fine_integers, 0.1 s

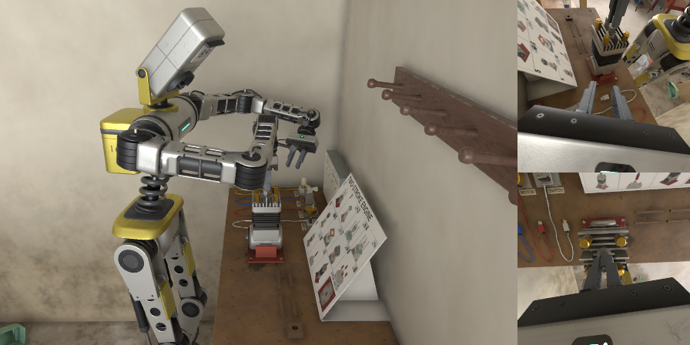R 352 76 244, 0 0 -100, 34 -94 0, 10. L 424 269 249, -27 -72 -64, -94 35 0, 28. Base. Camera 522 -1214 830, -14 91 -38, 99 15 1
35234,7626,24405,-30896,-5498,-60,976,42367,26876,24926,13336,-19265,6309,2784,0,0,0

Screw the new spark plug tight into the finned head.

35096,7431,24205,-31367,2352,23,21,42361,26832,24952,13342,-19270,6305,2784,5,0,-2
